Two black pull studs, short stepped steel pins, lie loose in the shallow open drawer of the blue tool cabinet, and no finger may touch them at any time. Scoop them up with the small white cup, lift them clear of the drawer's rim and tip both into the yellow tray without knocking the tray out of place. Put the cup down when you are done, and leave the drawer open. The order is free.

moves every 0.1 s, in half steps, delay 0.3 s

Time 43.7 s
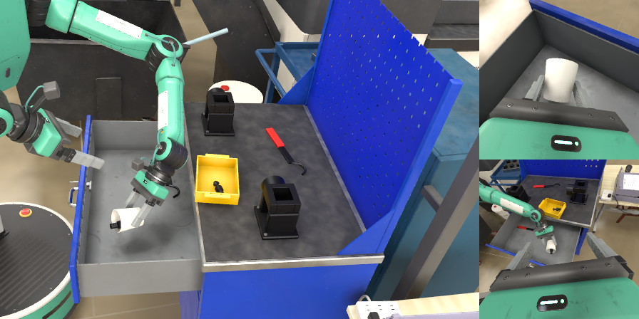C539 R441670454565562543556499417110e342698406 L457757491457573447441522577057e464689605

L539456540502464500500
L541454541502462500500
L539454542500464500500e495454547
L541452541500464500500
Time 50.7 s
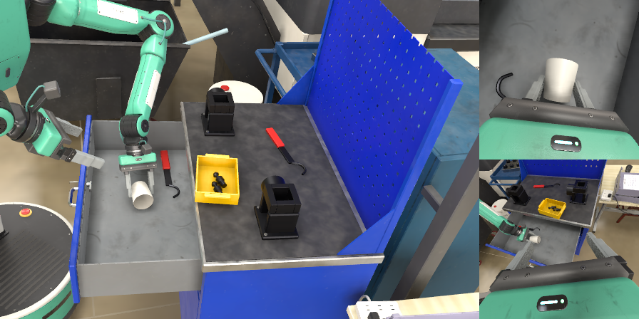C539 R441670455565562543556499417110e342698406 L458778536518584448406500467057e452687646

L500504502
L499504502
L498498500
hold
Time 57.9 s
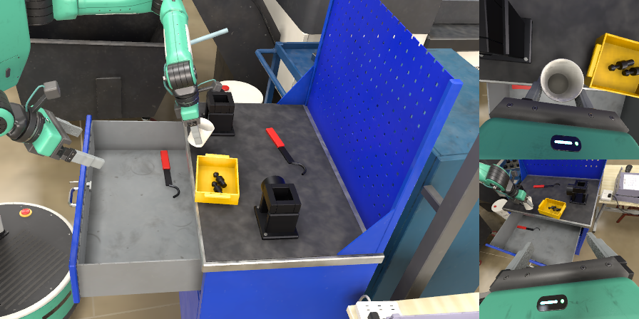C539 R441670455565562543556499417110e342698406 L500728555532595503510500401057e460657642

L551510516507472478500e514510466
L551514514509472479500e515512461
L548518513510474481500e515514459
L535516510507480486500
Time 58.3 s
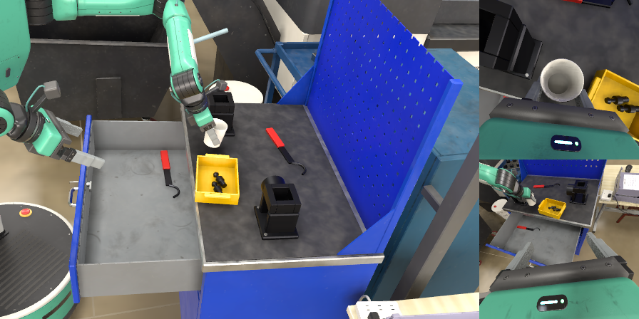C539 R441669455565562543556499417110e342698406 L511729558545588516533500405057e462657637

L516508506
L502498501501498496500
L496496501500500498500
hold
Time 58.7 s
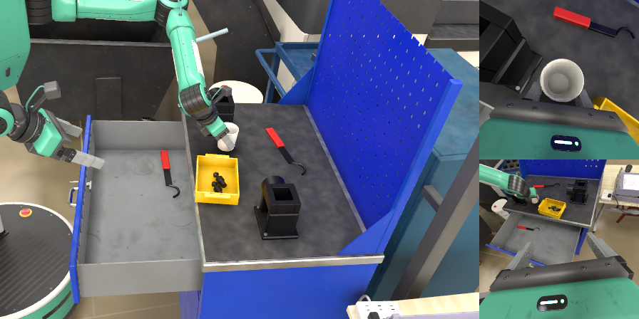C539 R442670454565562543556499417110e342698406 L521733560551581529548500413057e465660629

hold
hold
hold
L498496499
hold
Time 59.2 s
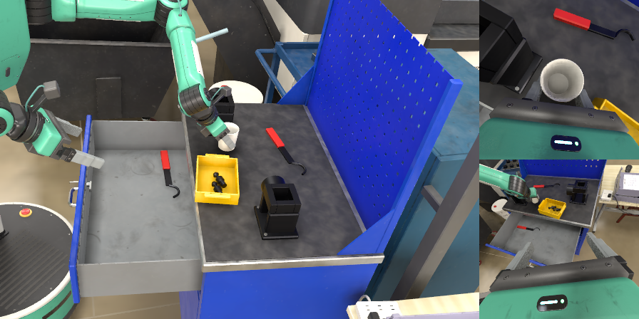C539 R441670455565562543556499417110e342698406 L521733560552581529549500413057e465660629

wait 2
L498500500
L498502500
L498504500
L498506500
L496506501
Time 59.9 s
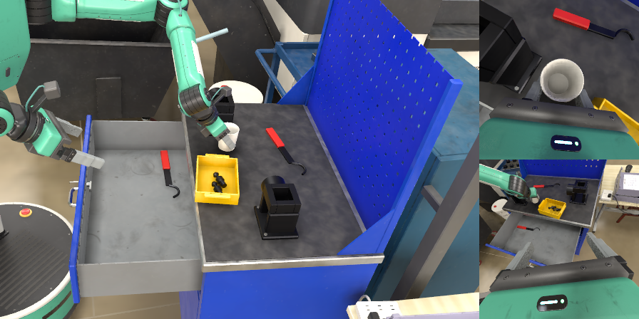C539 R441670455565562543556499417110e342698406 L521733560552581529549500413057e465660629

L496504501
L498504500
L498506500
L498506500
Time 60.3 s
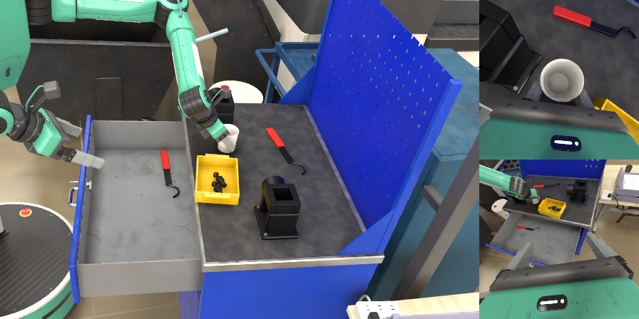C539 R441670455565562543556499417110e342698406 L521735560552581529549500413057e465661629

L498498500
hold
hold
hold
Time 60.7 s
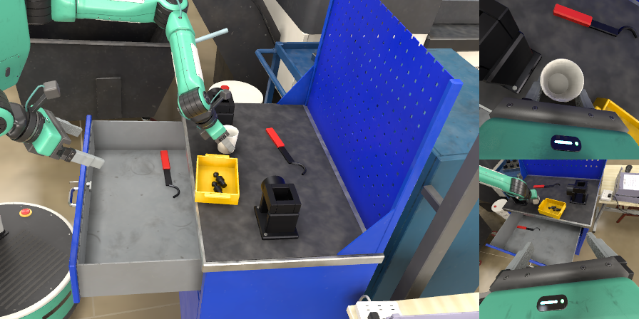C539 R441669455565562543556499417110e342698406 L521736560552581528549500413057e465661628

hold
hold
L498498500500500500517
hold
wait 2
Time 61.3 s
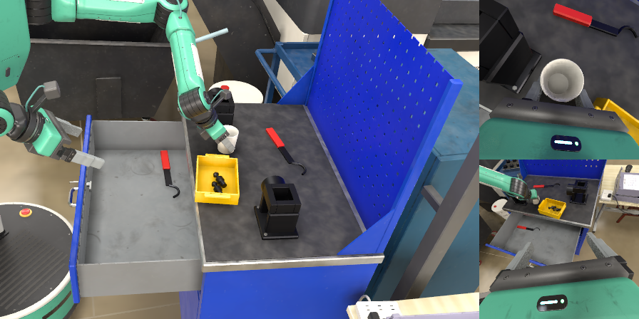C539 R441670455565562543556499417110e342698406 L521736560552581528548500413057e465661628

L496494501
L489480497
L481464490
L471450484
L467438481
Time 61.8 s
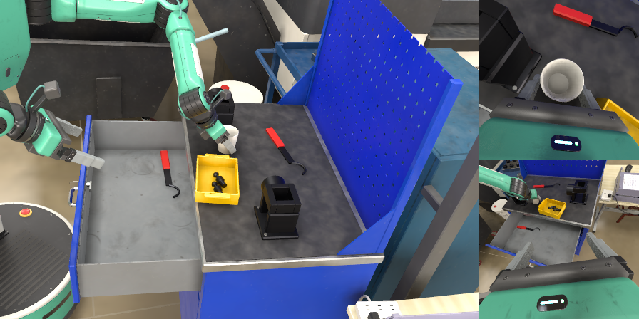C539 R441670455565562543556499417110e342698406 L521736560552581528548500413074e465661629

L467430481
L469428483
Re502500501 L471428484e504468491
L476428487
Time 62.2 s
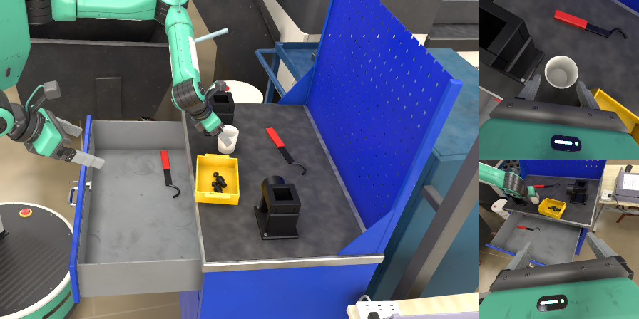C539 R441670455565562543556499417110e342698406 L515726557552581528548500413074e465658629

L476426487
L477430489
L481440490
L488458495
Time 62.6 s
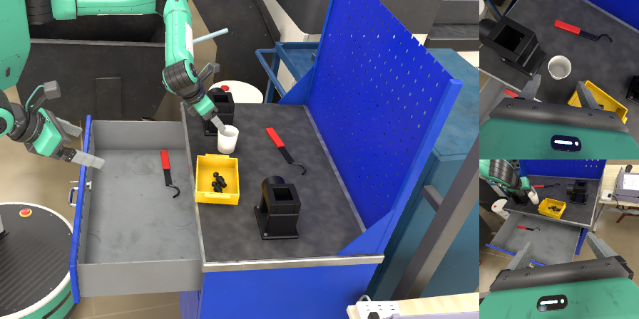C539 R441670455565562543556499417110e342698406 L510710554552581528548499412074e465651629

L493478498
hold
L498498500
hold
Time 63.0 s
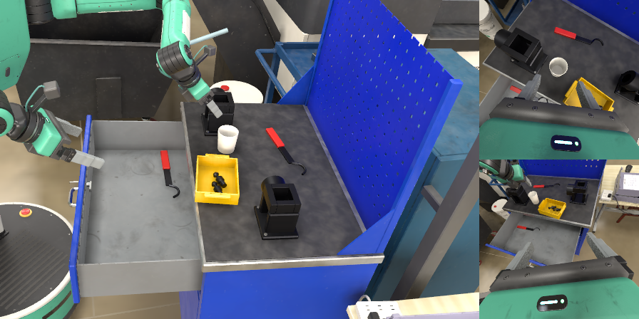C539 R441670455565562543556499417110e342698406 L506697552552581528548500412074e465647628

hold
hold
hold
hold
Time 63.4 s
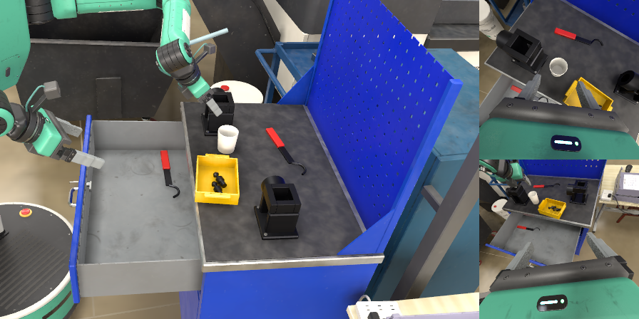C539 R441670455565562543556499417110e342698406 L506697551552581528548500413074e465647628

hold
hold
hold
hold
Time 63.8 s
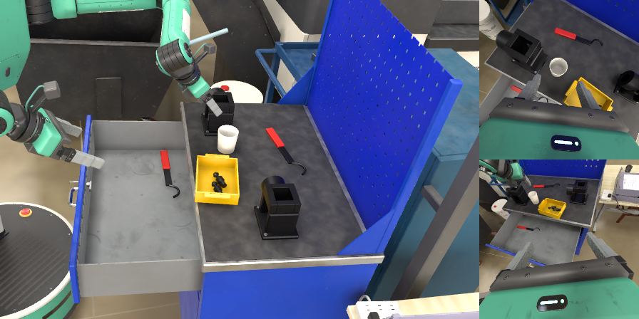C539 R441670455565562543556499417110e342698406 L506697551552581528548500413074e465647628

done
